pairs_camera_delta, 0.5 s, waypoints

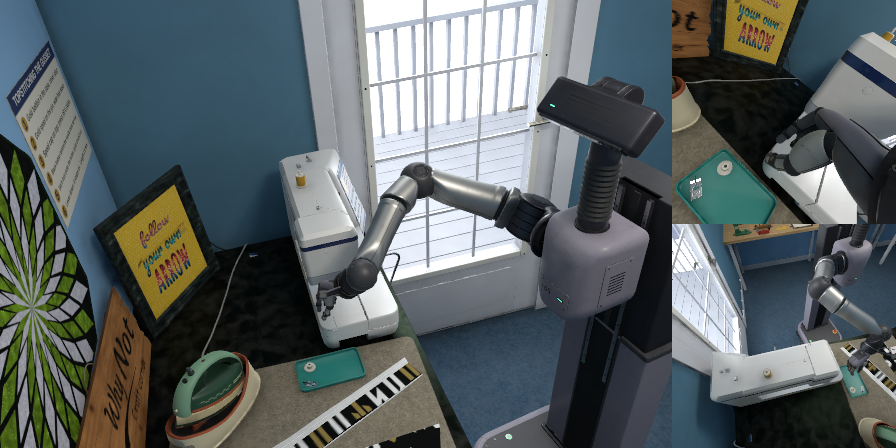R -35 218 1369, -24 87 43, -39 -49 78, 9, tips 12 24 105, 13 54 105, 5 36 62, -8 34 56. Base. Camera 1127, -10 -82 -57

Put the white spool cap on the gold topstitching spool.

position x=-22 y=+119 z=+50 rotation rx=-0.2 ry=-0.2 rz=+0.1 grip=-1 thumb thumb_x=+0 thumb_y=+0 thumb_z=+1 index index_x=-1 index_y=+0 index_z=+0 middle middle_x=+0 middle_y=+0 middle_z=+0 ring ring_x=+0 ring_y=+0 ring_z=+0 | base forward=+0 left=+0 turn_left=+0.0
